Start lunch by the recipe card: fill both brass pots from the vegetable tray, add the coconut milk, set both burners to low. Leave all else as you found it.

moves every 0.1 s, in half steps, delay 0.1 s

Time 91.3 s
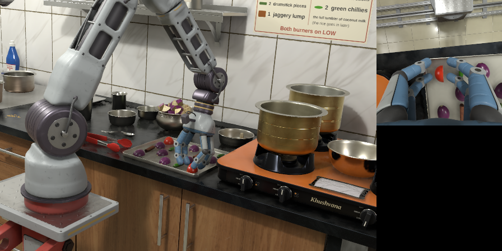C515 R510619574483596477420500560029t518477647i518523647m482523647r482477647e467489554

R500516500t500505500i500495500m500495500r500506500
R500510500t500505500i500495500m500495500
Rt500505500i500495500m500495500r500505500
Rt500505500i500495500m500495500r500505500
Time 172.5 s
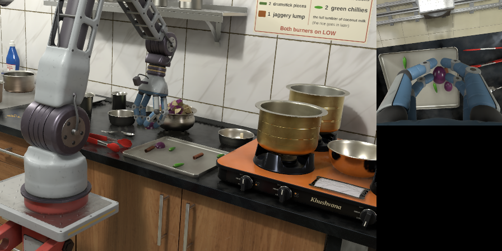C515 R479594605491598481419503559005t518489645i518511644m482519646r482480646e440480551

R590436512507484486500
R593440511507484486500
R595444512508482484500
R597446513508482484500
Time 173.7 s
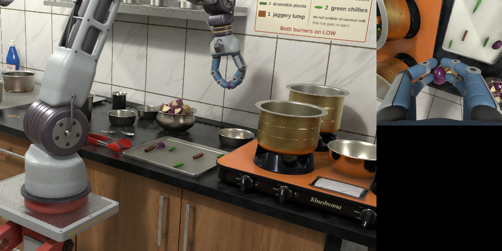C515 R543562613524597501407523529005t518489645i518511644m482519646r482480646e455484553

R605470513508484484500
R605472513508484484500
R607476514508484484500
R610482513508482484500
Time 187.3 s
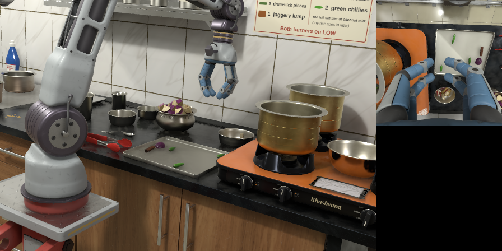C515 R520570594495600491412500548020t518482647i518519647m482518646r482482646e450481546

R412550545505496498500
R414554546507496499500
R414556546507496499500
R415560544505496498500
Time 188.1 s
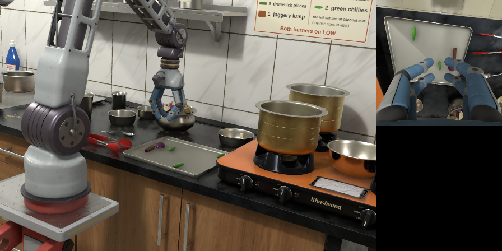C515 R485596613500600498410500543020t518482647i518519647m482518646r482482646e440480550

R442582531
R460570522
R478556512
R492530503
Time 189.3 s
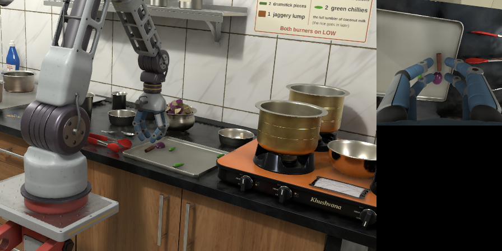C515 R476615618500600500410500543020t518482647i518519647m482518646r482482646e444483562

R500538500
R500532500
R500524500t500503500i500498500
R500514500t500506500i500494500m500496501r500504501
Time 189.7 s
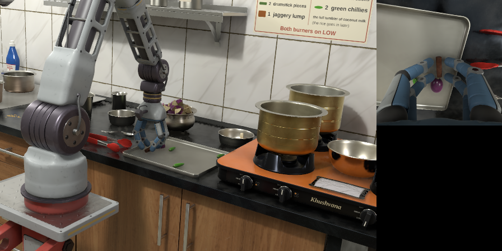C515 R476622618500600500410500543019t518483647i518518647m482518646r482482646e446486566

R500508500t500506500
R500506500t500506500i500495500m500495500r500504500
Rt500506500i500494500m500494500r500506500
Rt500501500i500499500m500494500
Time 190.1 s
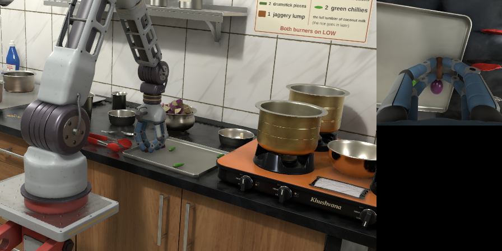C515 R476622618500600500410500543009t518489647i518513647m482513647r482486647e446486566

Rm500495500r500505500
Rt500504498i500496498m500497498r500503498
Rt500508497i500491497m500492497r500508497
Rt500511495i500486494m500488494r500513494
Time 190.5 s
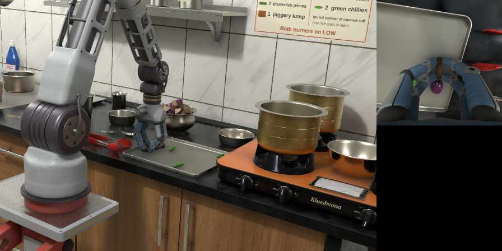C515 R476622618500600500410500543007t518489647i518513647m482511647r482488647e446486566

R498504499t500511496i500485494m500486494r500514494
R498494499
R498482499
R500464500
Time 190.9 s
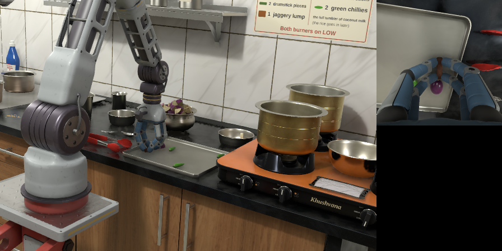C515 R476620618500600500410500543005t518490647i518512646m482511646r482489646e446485565

R502454501
R502456501
R500468500
R500482500
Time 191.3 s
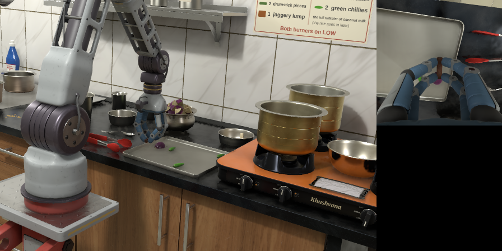C515 R476612618500600500410500543005t518490647i518512646m482511646r482489646e442483560

hold
hold
hold
hold
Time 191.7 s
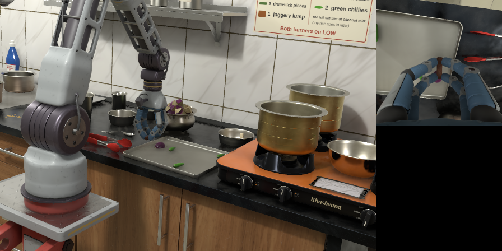C515 R476611618500600500410500543005t518490647i518512646m482511646r482489646e442482559

hold
hold
hold
hold
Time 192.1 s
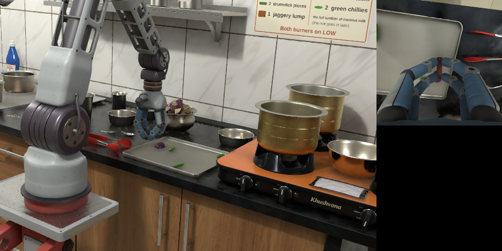C515 R476611618500600500410500543005t518490647i518512646m482511646r482489646e442482559

hold
hold
R513482493
R527462487498502499500
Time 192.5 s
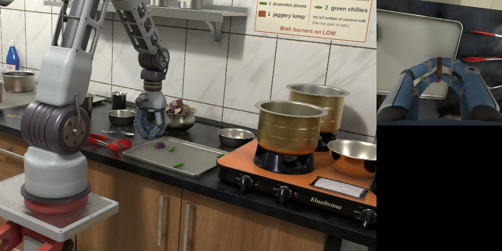C515 R477610617500600500409500543005t518490647i518512646m482511646r482489646e442482558

R546440476497504501500
R558428469494504504500
R568420463494504504500
R573422463495502502500
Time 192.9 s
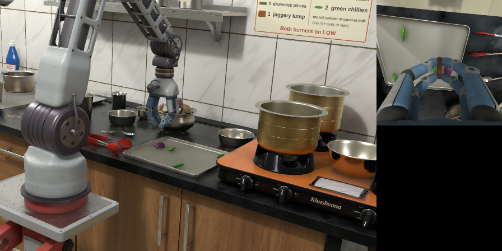C515 R488596611498600497411499545005t518490647i518512646m482511646r482489646e442480551

R574424461495502502500
R575426462494504504500
R576428460492504503500
R579430459493504501500
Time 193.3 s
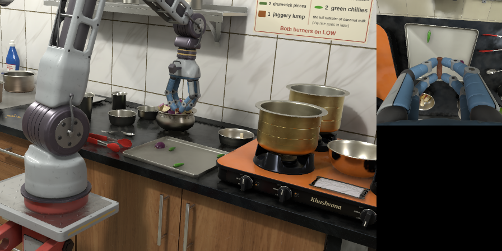C515 R504579603495600493412499547005t518490647i518512646m482511646r482489646e444480547

R580434458493504501500
R583438457494504504500
R585442456494502504500
R588446455495502502500
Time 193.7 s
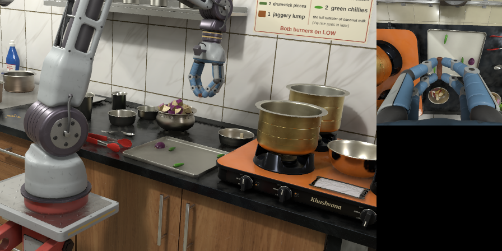C515 R522566593493599490413499549005t518490647i518512646m482511646r482489646e451481547

R589452453493504501500
R592458452493504501500
R596468452495504502500
R598480449494504504500
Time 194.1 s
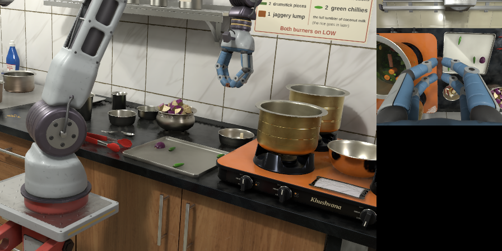C515 R541556583491599486414499552005t518490647i518512646m482511646r482489646e463486548

R598498449494504504500
R597516450495502502500
R592538452496502500500
R583558455
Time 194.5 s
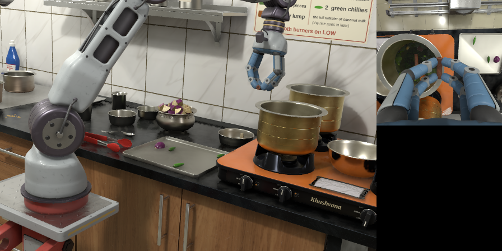C515 R561559572488598483416499553005t518490647i518512646m482511646r482489646e480495549

R571574462
R557582471
R541574481
R526556489
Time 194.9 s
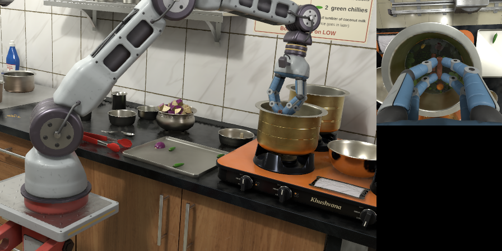C515 R574575565488598483416499554005t518490647i518512646m482511646r482489646e491503548

R512530495
hold
hold
hold
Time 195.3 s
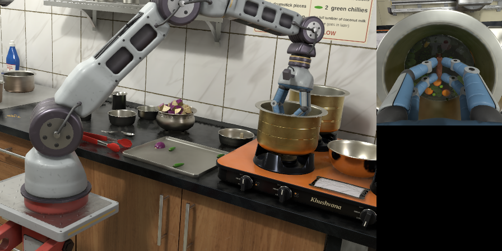C515 R575579564489598483416500554005t518490647i518512646m482511646r482489646e492504548

hold
hold
R500498500t500507497i500490497m500491497r500509497
R501496498t500502499i500497499m500497499r500503499
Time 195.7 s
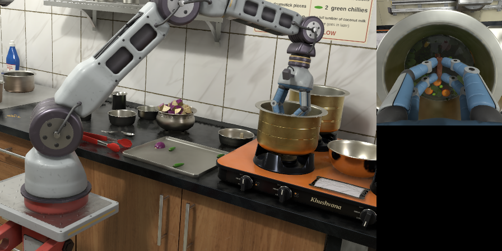C515 R575579564489598483416500554006t518490647i518512647m482511646r482489646e492504548

R501496498t500499500i500501500m500501500r500499500
R500496500
R499496502t500499500m500501500r500499500
R500492500i500501500
